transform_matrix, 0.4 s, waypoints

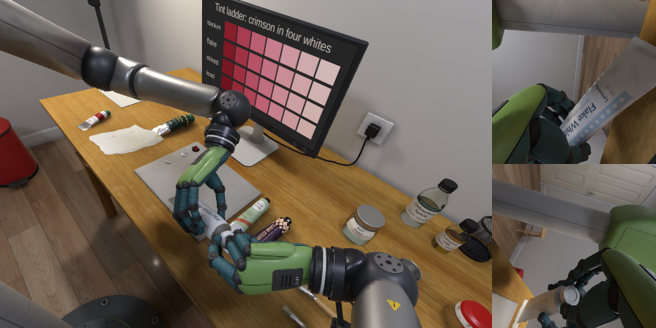R 425 -101 165, -17 91 -38, -98 -13 13, 20, tips 15 27 125, 24 62 126, 6 62 125, -10 43 56, -22 42 51. L 414 -34 138, 4 -70 -72, 100 9 -3, 39, tips 17 -20 124, 21 -75 125, 4 -75 125, -12 -72 122, -28 -71 109. Camera 324 -261 520, 41 61 -68, 89 -44 13
right matrix: -0.071 -0.983 -0.166 0.425 -0.391 -0.126 0.912 -0.101 -0.918 0.130 -0.375 0.165; gripper: 0.020; thumb: 0.015 0.027 0.125; index: 0.024 0.062 0.126; middle: 0.006 0.062 0.125; ring: -0.010 0.043 0.056; little: -0.022 0.042 0.051
left matrix: -0.086 0.995 0.043 0.414 0.712 0.091 -0.696 -0.034 -0.697 -0.029 -0.717 0.138; gripper: 0.039; thumb: 0.017 -0.020 0.124; index: 0.021 -0.075 0.125; middle: 0.004 -0.075 0.125; ring: -0.012 -0.072 0.122; little: -0.028 -0.071 0.109

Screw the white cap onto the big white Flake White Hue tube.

right matrix: -0.721 -0.668 -0.184 0.425 -0.358 0.132 0.924 -0.100 -0.593 0.732 -0.335 0.165; gripper: 0.006; thumb: 0.017 0.044 0.120; index: 0.022 0.052 0.122; middle: 0.006 0.057 0.123; ring: -0.010 0.042 0.056; little: -0.021 0.042 0.051
left matrix: -0.086 0.995 0.043 0.414 0.712 0.092 -0.696 -0.035 -0.697 -0.029 -0.717 0.139; gripper: 0.025; thumb: 0.014 -0.042 0.118; index: 0.021 -0.063 0.123; middle: 0.004 -0.067 0.123; ring: -0.012 -0.069 0.121; little: -0.027 -0.071 0.109
